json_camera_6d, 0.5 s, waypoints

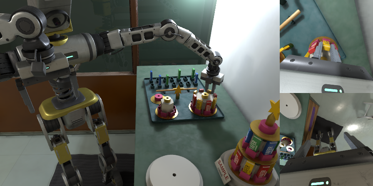R -237 19 536, 2 84 55, -82 33 -47, 110. L 403 -15 1111, 10 76 64, 75 36 -55, 26. Base. Camera 1525, -2 -84 -55
{"right": {"position": [-0.237, 0.019, 0.536], "rotation": [0.572, 0.439, -0.692, -0.820, 0.331, -0.468], "gripper": 0.110}, "left": {"position": [0.403, -0.015, 1.111], "rotation": [0.651, -0.537, 0.537, 0.752, 0.358, -0.553], "gripper": 0.026}, "base": [0.000, 0.000, 0.000]}

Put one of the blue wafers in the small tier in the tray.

{"right": {"position": [-0.237, 0.019, 0.536], "rotation": [0.572, 0.439, -0.692, -0.820, 0.331, -0.468], "gripper": 0.110}, "left": {"position": [0.403, -0.015, 1.111], "rotation": [0.643, -0.541, 0.542, 0.758, 0.346, -0.553], "gripper": 0.035}, "base": [0.000, 0.000, 0.000]}
